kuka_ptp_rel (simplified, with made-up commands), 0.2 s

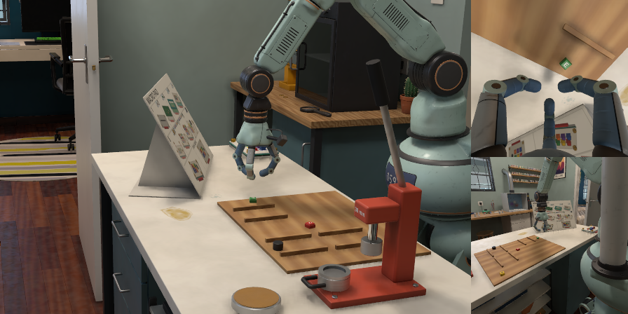R joints 5 35 104 0 34 -3, 475 -43 63, -1 -1 -100, 100 -3 -1, 29, tips 0 -23 133, 20 12 133, -20 11 133. Torso joints 285. Base. Camera 1094 1587 590, -32 -91 -26, -95 32 2

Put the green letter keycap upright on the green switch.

PTP_REL {A1 -2.82, A2 2.33, A3 -2.34, A4 -0.84, A5 0.05, A6 3.63}
